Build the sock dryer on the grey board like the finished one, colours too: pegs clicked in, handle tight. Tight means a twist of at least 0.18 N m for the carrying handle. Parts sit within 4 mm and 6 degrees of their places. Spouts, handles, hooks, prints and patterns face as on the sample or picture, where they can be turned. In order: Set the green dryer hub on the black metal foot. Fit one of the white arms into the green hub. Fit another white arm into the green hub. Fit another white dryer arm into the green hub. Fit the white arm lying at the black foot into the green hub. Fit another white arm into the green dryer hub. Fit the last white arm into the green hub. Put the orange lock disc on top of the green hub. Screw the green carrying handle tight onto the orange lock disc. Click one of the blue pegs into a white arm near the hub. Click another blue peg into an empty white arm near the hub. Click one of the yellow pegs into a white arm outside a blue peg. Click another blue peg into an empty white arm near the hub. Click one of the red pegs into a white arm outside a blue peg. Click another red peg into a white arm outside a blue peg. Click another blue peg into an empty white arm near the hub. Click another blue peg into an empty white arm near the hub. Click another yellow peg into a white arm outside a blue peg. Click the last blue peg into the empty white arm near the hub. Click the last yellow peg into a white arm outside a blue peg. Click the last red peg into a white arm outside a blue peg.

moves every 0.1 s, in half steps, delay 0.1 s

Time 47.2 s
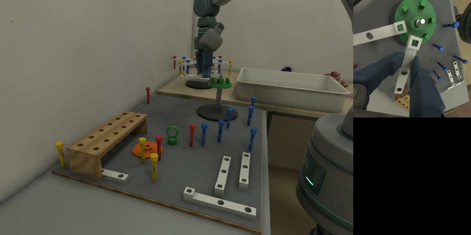C524 R531561473505599487540486410021e593455428

R502510496
R502516496
R502522496
R501526497
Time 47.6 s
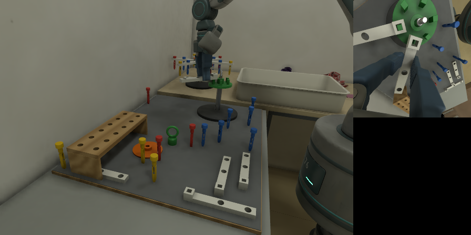C524 R531565473507599485540484410021e591456430

R502522499
R502516499
hold
hold
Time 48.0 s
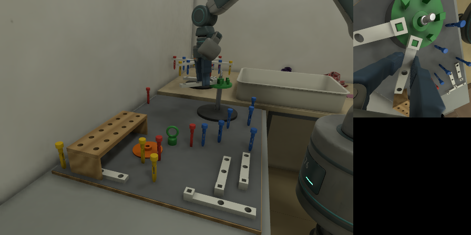C524 R531569473507599485540484410021e590458431

hold
R502498496500500500510
R502498496500500500508
hold
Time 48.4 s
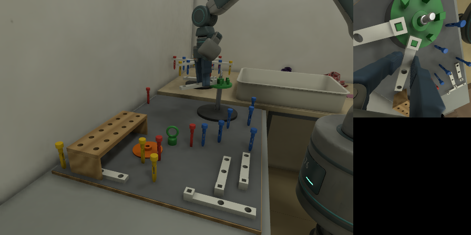C524 R531570473507599485540484410029e590458431

R502496499
R502486496
R502466492
R505462469500494500500
